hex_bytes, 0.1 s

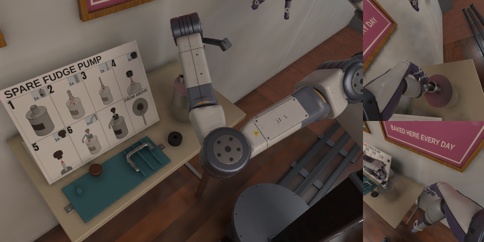R 368 440 901, -19 89 -42, -83 8 55, 96, tips 15 -12 123, 21 106 124, 4 106 125, -13 107 122, -28 104 102. L 116 564 713, 4 100 3, -30 4 -95, 2, tips 14 -40 124, 24 -58 125, 6 -54 124, -10 -43 56, -22 -42 51. Base. Camera 796, 10 76 64, 99 -13 0

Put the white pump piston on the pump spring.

8008008008008008000008008008008008008008008008008008008008008008007FF801827800800800FF6800800800800800800800800800800800800800800800800800800
